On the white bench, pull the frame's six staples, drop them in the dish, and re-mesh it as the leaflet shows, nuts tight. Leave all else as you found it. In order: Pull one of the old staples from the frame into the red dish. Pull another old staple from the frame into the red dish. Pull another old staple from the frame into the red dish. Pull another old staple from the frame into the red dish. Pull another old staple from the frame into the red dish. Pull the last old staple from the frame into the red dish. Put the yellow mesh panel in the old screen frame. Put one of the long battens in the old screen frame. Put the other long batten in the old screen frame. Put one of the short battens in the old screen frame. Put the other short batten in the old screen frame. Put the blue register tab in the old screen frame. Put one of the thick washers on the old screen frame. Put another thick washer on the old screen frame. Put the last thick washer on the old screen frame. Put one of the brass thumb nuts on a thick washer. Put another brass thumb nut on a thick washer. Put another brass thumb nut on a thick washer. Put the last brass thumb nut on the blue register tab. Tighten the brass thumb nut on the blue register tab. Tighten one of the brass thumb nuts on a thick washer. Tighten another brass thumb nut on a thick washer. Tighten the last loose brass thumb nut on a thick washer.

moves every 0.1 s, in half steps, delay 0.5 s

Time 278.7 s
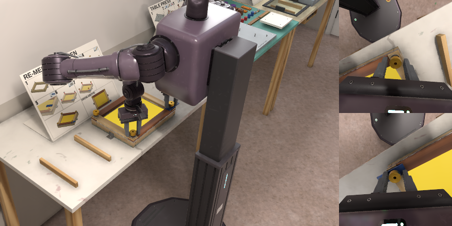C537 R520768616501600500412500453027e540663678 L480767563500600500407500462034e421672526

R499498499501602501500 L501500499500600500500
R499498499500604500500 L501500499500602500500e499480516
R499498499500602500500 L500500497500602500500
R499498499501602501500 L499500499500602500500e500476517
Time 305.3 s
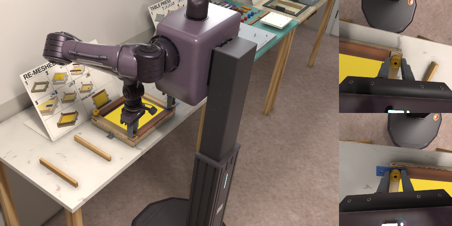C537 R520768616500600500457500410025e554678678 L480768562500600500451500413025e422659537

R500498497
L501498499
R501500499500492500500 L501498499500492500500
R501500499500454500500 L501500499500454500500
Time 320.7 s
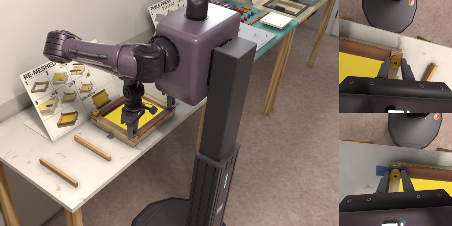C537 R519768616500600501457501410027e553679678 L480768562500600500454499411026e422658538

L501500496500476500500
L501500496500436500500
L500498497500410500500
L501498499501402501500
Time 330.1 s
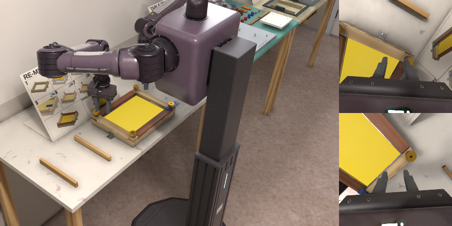C537 R487759640501600500460500592038e537650678 L445759588500600500401500510038e420662525

R480504517500416500500 L490528507500466500500
R486514511500440500500 L497536503
R492526506500466500500 L501536499501496501500
R496536501500486500500 L501522499
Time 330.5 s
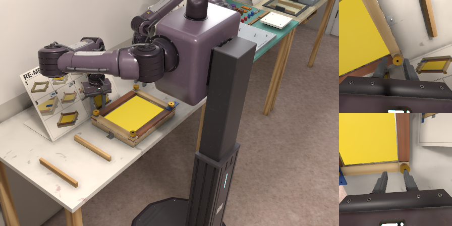C537 R482759644500600500411500545038e535649677 L439759592500600500416500446038e420665526

R500538500 L501506499
R501522499501500501500
R503506497
hold
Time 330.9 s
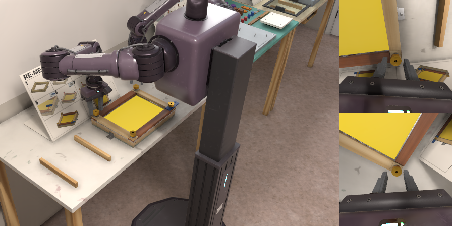C537 R478762647500600500400500499038e531648675 L438767593500600500426500433038e421669528

hold
R501498499500500500462 L501498499500500500462
hold
hold
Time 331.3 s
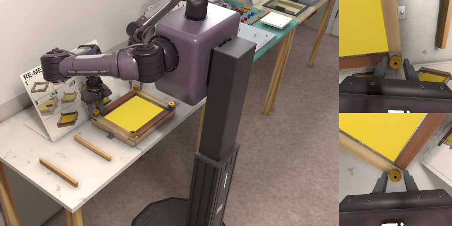C537 R478768647500600500400500498038e529651674 L438768593500600500425500433038e421670528

hold
hold
hold
R503498500500506500500 L501500499500508500500
R501498499500542500500 L501500499500546500500
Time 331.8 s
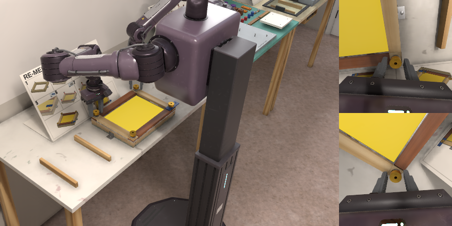C537 R478768647500600500400500498038e529651674 L438767593500600500425500433028e421670528

R501498499500582500500 L501500499500586500500
R501498499500598500500 L501500499500604500500e499478513
R503498500500600500500 L501500499500606500500
R503498500500600500500 L501498499500606500500e500472520
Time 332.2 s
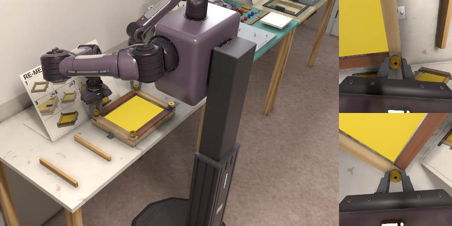C537 R478768647500600500400500498025e529652675 L438767593500600500425500434027e421670528

R503498500500600500500 L500498497500606500500
R503498500500600500500 L499498499501606501500
R501498499500600500500e507518501 L499498499501606501500e502472518
R501498499500602500500 L499498499501606501500
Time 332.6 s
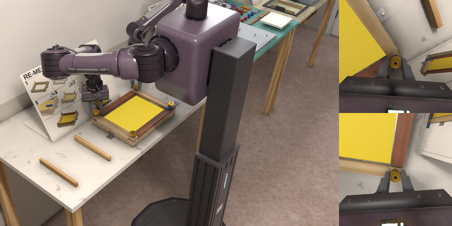C537 R478768647500600500417500556025e532657676 L438767594500600500400500493027e421665530

R503498497500600500500 L497498500500606503500
R503498497500600500500 L499498501501608501500
R503498497500600500500 L499498501501606501500
R503498497500600500500e506512500 L499498501501606501500e507490513
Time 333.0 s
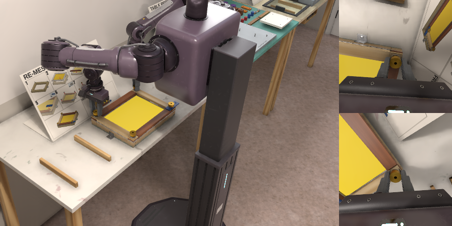C537 R478768647500600500479500598025e535662677 L438768593501600500427501568027e421659533

R503498497500600500500 L499498501501606501500e501504504
R503498497500600500500 L497498503501606501500e501504504
R503498497500600500500 L497498503501606501500e501504504
R503498497500600500500 L497498503501606501500e501502504
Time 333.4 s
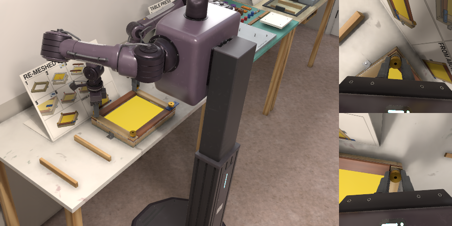C537 R478768647500600500554500584025e537667677 L438768593501600500500500600025e421654536

R501498496500600500500 L499498504501606501500e500500503
R500496497500600500500 L499498504501606501500e501506504
R500496497500600500500 L499498504501606499500e500498503
R500496497500600500500e496500499 L500498503501606499500e500504500
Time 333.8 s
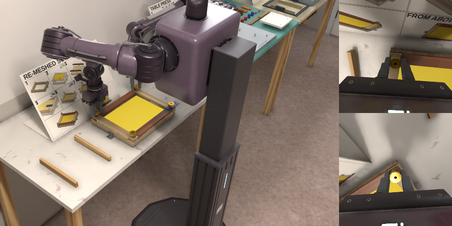C537 R478768647500600500597500522025e539670677 L438768593500600499573500568025e421654536

R500496497500600500500 L500498503501606501500
R500496497500602500500e497498500 L500498503503606500500e501502501
R500496497500602500500e496492501 L501498504501606499500
R501496499500600500500 L501498504501606499500
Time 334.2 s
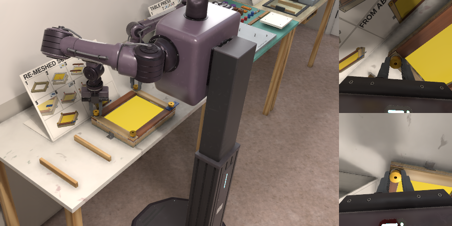C537 R478768647500600500585500448025e540674677 L438768593500600499600500493025e421653536

R501496499500600500500e497496500 L503498503501600499500
R501496499500600500500 L503498503501562501500
R501496499500592500500e499506499
R501496499500558500500
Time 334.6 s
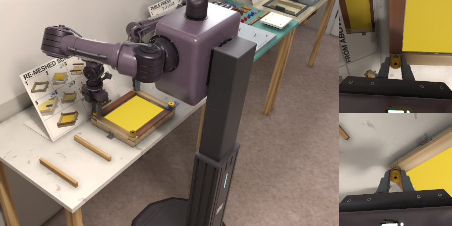C537 R478768647500600500524500403025e540673677 L438768593500600500563500422025e422652537

L501498501501500499500
hold
hold
hold
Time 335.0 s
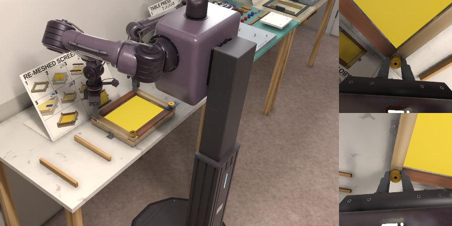C537 R478768647501600500450500413025e540674677 L438768593500600500510500400025e423649539

hold
hold
R501494499
hold
hold
R501494499501500501510 L501498501501498501510
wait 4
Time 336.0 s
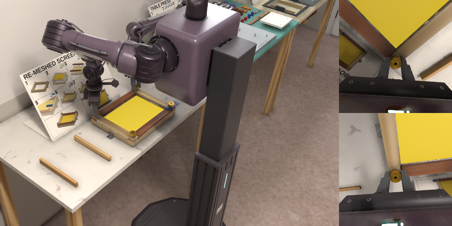C537 R478768647500600500437500423025e540674677 L438768593500600500509500400025e423649539

L501498499500500500500
R503500500500478500500 L501498499500476500500
R501498499500436500500 L501498499500434500500
R501498499500408500500 L501498499500408500500
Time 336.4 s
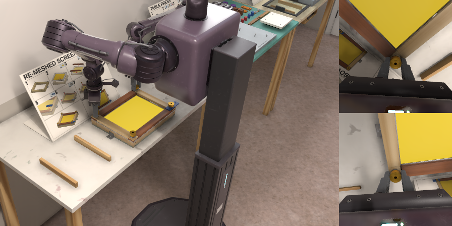C537 R478767647500600500437500423035e540674677 L438768593500600500509500400035e423649539

R500498497500400500500e486478500 L500498497500400500500
R501498499500400500500 L501500499500400500500
R501498499500400500500 L503500497500400500500
R503500497501398499500 L501498499500398500500
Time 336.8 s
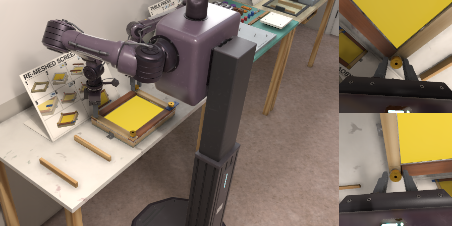C537 R478767647500600500448500414035e540673677 L438767594500600500524500403035e422651538

R501498499501398501500e483480497 L501498499501398501500
R501498499500400500500 L501500499501400501500
R501498499500400500500 L503500497500400500500
R501498499500400500500 L500498497500398500500
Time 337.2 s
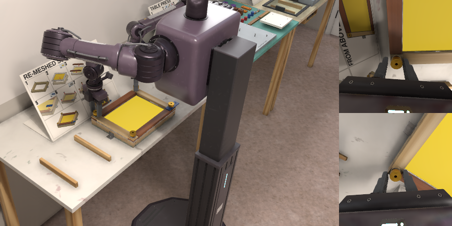C537 R478767647500600500522500402035e539669677 L438768594500600500585500447035e421657534

R501498499500400500500e486478497 L501498499500398500500
R501498499500400500500 L501498499500400500500
R501498499500398500500 L501500499500400500500e503518497
R503498497500398500500 L501500499500400500500
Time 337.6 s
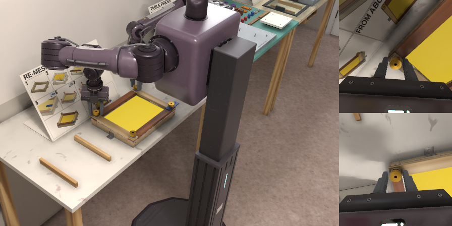C537 R478767647500600500584500446035e537665677 L438768593500600500598500522035e420663531

R501498499500400503500 L501498499500398500500
R501500499499400501500e484476496 L501498499500398500500
R501498499500400500500 L501498499500400500500e503512503
R500498500501398501500e490492496 L501500499500398500500e500498506
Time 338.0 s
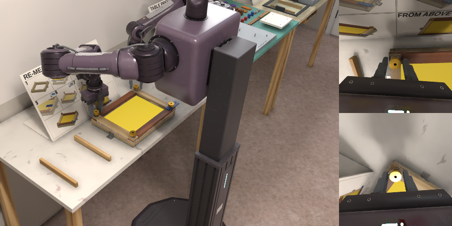C537 R478767647500600500598500521035e534660677 L438767593500600500554500584035e421668528

R501498499500400500500 L501500499500398500500
R504500499500400500500e499506499 L501498499500400500500e500496506
R501498499500398500500 L503498497500400500500
R503498500500400500500e499506499 L503498500500398500500e501502504
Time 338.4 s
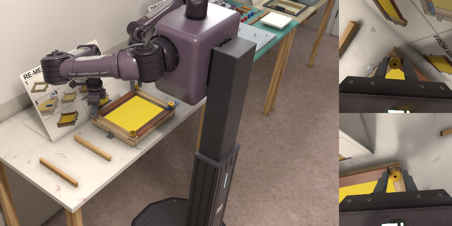C537 R478767647500600500555500584035e531654676 L438767594500600500479500598035e421672527

R501498499500400500500 L501500499500398500500e500496506
R501500499500400500500e499506501 L501498499500400500500
R501498499500398500500 L501498499500400500500e501502507
R504498499500400500500 L500500497500398500500e500498506
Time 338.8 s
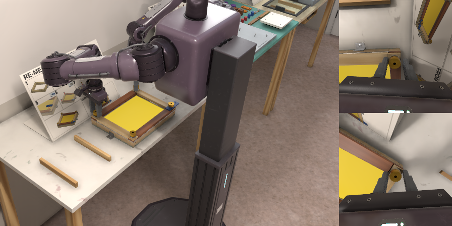C537 R478767647500600500480500598035e531654675 L438768593500600500416500554035e421672526

R501498499500400500500 L501498499500398500500
R501498499500422500500 L501498499500422500500
R501498499500464500500 L501500496500464500500
L501498499
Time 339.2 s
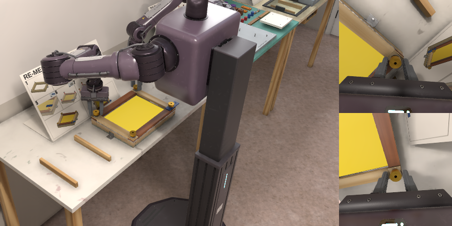C537 R478767647500600500417500556035e531654675 L438767594500600500402500479035e421672527

R501500499500500500500
R503500500500500500465 L503498500500500500465
hold
hold
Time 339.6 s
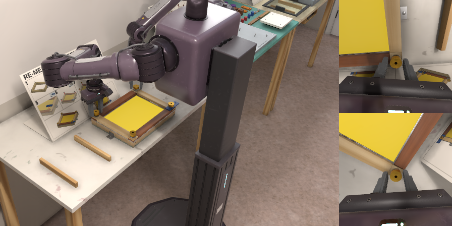C537 R478767647500600500400500495035e529650674 L438768593500600500434500425035e422674526

hold
R503498497
hold
R503498497500524500500 L503498500500526500500
